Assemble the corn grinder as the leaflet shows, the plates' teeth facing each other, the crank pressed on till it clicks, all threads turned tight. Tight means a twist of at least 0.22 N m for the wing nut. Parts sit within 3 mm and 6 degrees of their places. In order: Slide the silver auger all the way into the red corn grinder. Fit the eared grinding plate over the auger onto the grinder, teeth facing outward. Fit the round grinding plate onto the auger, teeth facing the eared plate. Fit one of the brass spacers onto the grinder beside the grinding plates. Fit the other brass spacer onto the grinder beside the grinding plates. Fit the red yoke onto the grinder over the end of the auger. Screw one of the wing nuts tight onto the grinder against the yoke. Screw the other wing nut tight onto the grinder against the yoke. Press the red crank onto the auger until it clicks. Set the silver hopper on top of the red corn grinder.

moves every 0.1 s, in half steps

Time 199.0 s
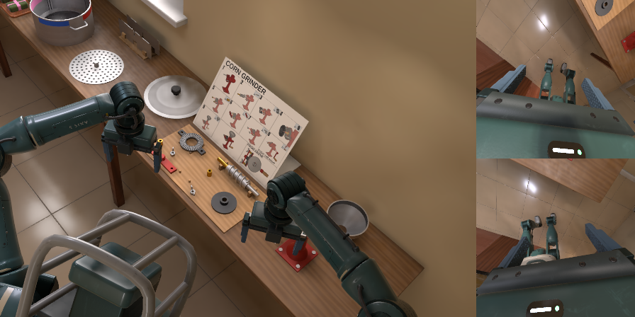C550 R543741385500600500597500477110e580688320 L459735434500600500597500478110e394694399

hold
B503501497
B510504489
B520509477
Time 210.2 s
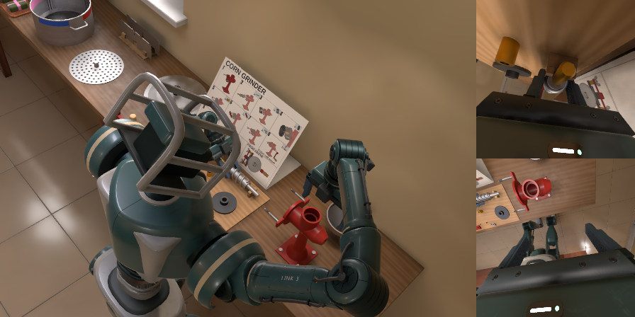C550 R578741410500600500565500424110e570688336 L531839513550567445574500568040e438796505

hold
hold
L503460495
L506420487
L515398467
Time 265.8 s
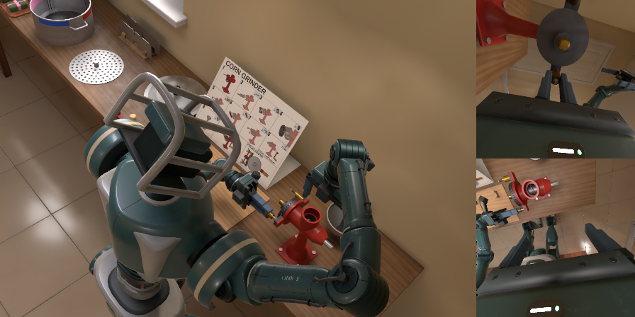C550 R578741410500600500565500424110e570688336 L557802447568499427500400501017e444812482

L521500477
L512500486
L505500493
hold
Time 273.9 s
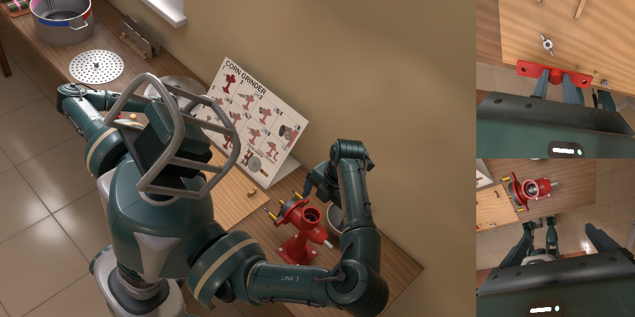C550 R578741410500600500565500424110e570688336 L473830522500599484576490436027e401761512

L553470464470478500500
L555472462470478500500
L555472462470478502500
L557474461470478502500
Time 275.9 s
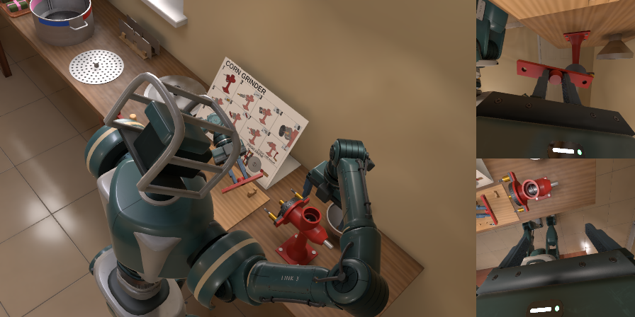C550 R578741410500600500565500424110e570688336 L537808481545531416589478540027e441800502

L557484463470478500500
L559484463468478501500
L559484463468478501500
L557482463470478500500
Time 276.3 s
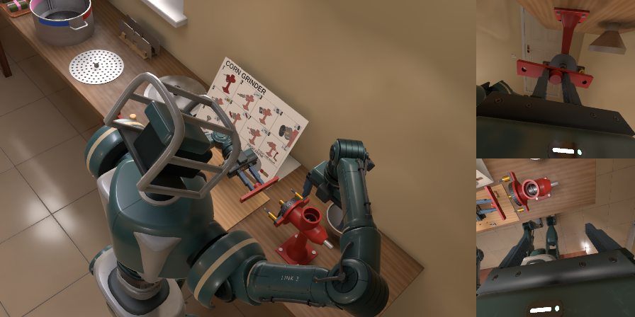C550 R578741410500600500565500424110e570688336 L550805473559511420581490558027e446806493

L553484464472478502500
L544490467482486501500
L531494475492494499500
L514496488
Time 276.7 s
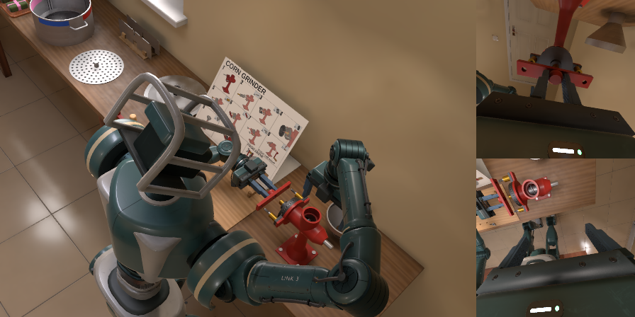C550 R578741410500600500565500424110e570688336 L559803466567501426574500567027e450810486

L503498495
hold
hold
hold
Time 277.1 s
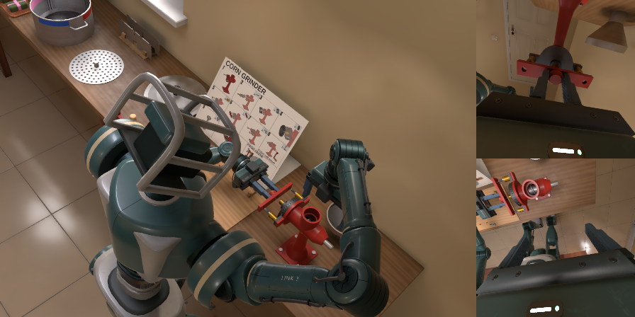C550 R578741410500600500565500424110e570688336 L560803466567501426574500567027e450810486

hold
hold
hold
L505498495498500498500
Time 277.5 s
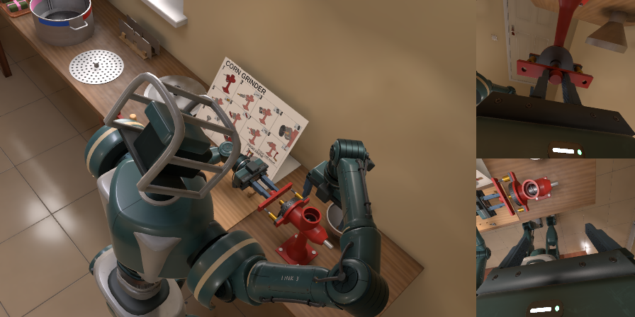C550 R578741410500600500565500424110e570688336 L560803466567501426574500567027e450810486

L509496491496500499500
L512496486
L512498484
L508500489
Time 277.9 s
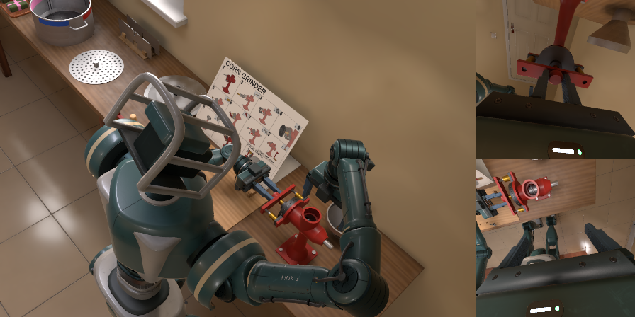C550 R578741410500600500565500424110e570688336 L562802463567499426574501567027e452810485

hold
hold
hold
hold
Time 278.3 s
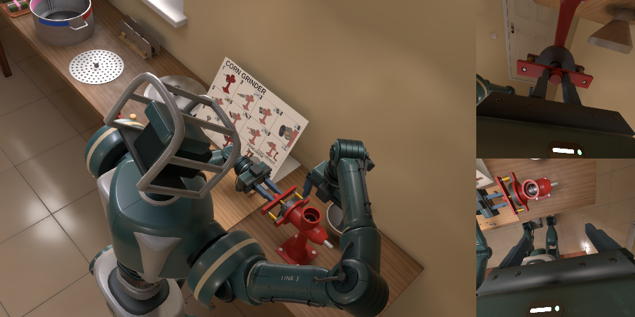C550 R578741410500600500565500424110e570688336 L562802463567499426574501567027e453811485

L507498491
L516498484
L517500481
L514498484
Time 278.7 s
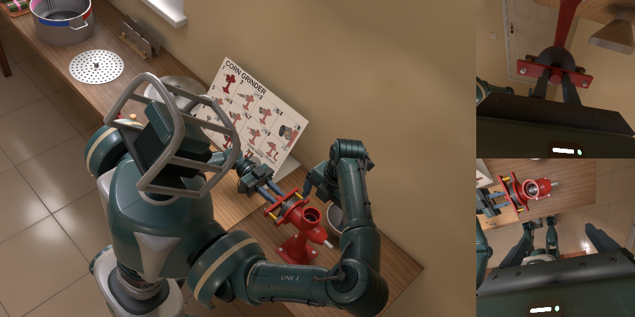C550 R578741411500600500565500424110e570688336 L565802461567499426574501567027e455811484

L508498489
hold
hold
hold
L502500498500500500511
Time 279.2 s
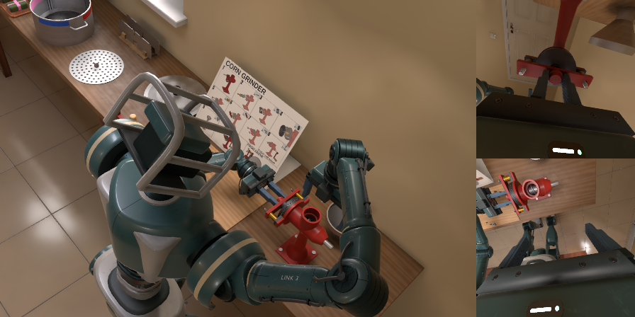C550 R578741411500600500565500424110e570688336 L565802460567499426574501567027e455811483

L502500500
hold
hold
hold
hold
